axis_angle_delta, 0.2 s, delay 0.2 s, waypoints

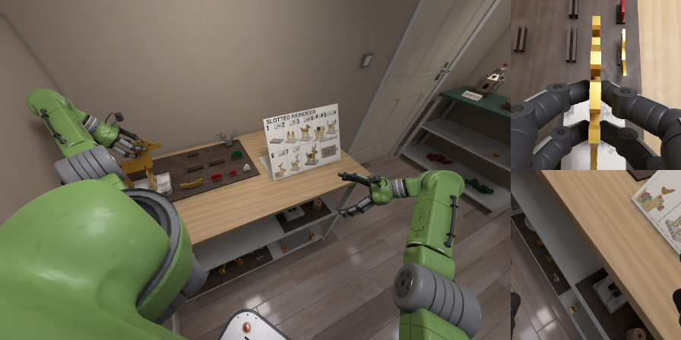R 623 -13 141, -9 78 -62, 89 34 29, 126, tips 18 -74 147, 18 74 147, -18 74 147, -18 -74 147. L 324 719 234, 47 -32 -82, -56 -83 0, 0, tips 19 7 146, 18 -9 146, -18 -9 146, -18 7 146. Base. Head 33 45. Camera 102 47 679, 59 38 -71, 54 -84 0

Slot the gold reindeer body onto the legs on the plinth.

right position: 0.0 0.1 -0.1; rotation: 0.75 -0.66 -0.08 0.1
left position: 0.0 0.0 -1.0; rotation: 0.09 0.94 0.32 0.1; gripper: 0.0; thumb: 0.0 -2.1 -1.3; index: 0.0 3.1 -1.9; middle: 0.0 2.9 -1.7; ring: 0.0 -3.0 -1.9
base: 0.0 0.0 0.0
